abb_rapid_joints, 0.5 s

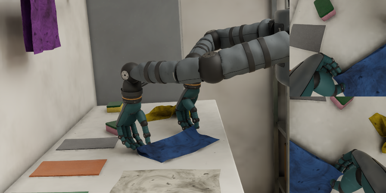R joints 85 36 -100 111 72 -82 124, 391 -75 33, -30 37 -88, 62 -62 -47, 27, tips 15 26 124, 21 68 125, 4 68 125, -12 68 121, -28 70 109. L joints 76 8 -74 40 75 -80 -13, 541 73 34, -37 29 -88, -63 62 47, 27, tips 15 -26 124, 21 -68 125, 4 -67 125, -12 -67 122, -28 -69 110. Torso joints 770. Camera 380 1201 401, 13 -97 -19, -99 -11 -8
T_ROB_R: MoveAbsJ [84.6,36.2,-100.0,110.8,72.2,-81.9,123.9], vmax, fine, tool0;
T_ROB_R: g_MoveTo 26.9;
T_ROB_R: Set_thumb [15.2,26.0,124.1];
T_ROB_R: Set_index [21.0,67.8,125.0];
T_ROB_R: Set_middle [3.9,67.9,125.0];
T_ROB_R: Set_ring [-12.3,67.9,121.4];
T_ROB_R: Set_little [-27.8,69.5,109.3];
T_ROB_L: MoveAbsJ [76.0,8.2,-73.7,40.3,74.8,-80.0,-13.3], vmax, fine, tool0;
T_ROB_L: g_MoveTo 26.9;
T_ROB_L: Set_thumb [15.0,-25.6,124.1];
T_ROB_L: Set_index [21.0,-67.7,124.9];
T_ROB_L: Set_middle [3.6,-67.4,125.1];
T_ROB_L: Set_ring [-12.5,-67.5,121.7];
T_ROB_L: Set_little [-27.5,-69.2,109.5];
Set_torso [770.1];

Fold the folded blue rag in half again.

T_ROB_R: MoveAbsJ [91.8,33.5,-103.5,117.4,66.3,-88.1,126.8], vmax, fine, tool0;
T_ROB_R: g_MoveTo 55.9;
T_ROB_R: Set_thumb [15.1,8.3,124.2];
T_ROB_R: Set_index [21.0,84.7,125.1];
T_ROB_R: Set_middle [3.9,84.7,125.1];
T_ROB_R: Set_ring [-12.4,84.3,121.5];
T_ROB_R: Set_little [-27.9,87.5,109.4];
T_ROB_L: MoveAbsJ [74.6,21.3,-71.3,61.8,78.0,-73.7,-13.0], vmax, fine, tool0;
T_ROB_L: g_MoveTo 55.6;
T_ROB_L: Set_thumb [15.1,-9.2,124.0];
T_ROB_L: Set_index [21.1,-84.7,125.0];
T_ROB_L: Set_middle [3.6,-84.9,125.1];
T_ROB_L: Set_ring [-12.5,-84.9,121.8];
T_ROB_L: Set_little [-27.2,-85.2,109.3];
